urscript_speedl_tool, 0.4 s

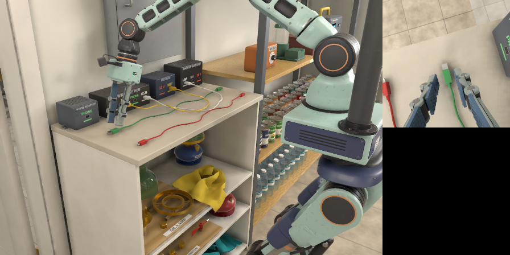R -244 415 1070, -21 94 -27, -79 0 61, 31. Base. Camera 1315, 0 39 92, 100 0 0

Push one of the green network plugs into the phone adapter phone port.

speedl(in_tool([-0.017, 0.000, 0.046, 0.01, -0.01, 0.03]), a=5)
rq_move(253)
set_base([0.000, 0.000, 0.000])
